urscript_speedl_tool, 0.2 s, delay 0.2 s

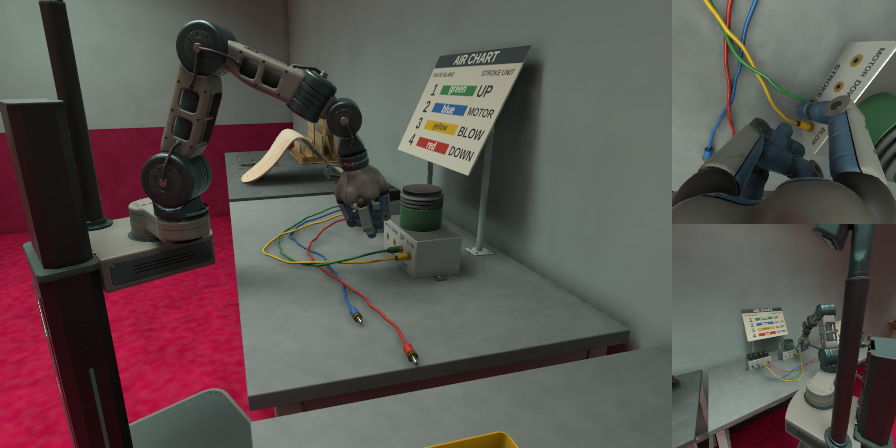R 74 321 918, 23 97 8, 97 -22 -10, 0, tips 0 21 128, 34 0 158, 0 -19 96, 2 0 148. Base. Camera 420, 0 31 95, 100 1 0

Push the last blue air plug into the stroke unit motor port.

speedl(in_tool([-0.114, -0.019, -0.029, -0.10, 0.02, 0.75]), a=5)
rq_move(255)
set_thumb([0.000, 0.000, 0.000])
set_index([0.000, 0.000, 0.000])
set_middle([0.000, 0.000, 0.000])
set_ring([0.000, 0.000, 0.000])
set_base([0.000, 0.000, 0.00])
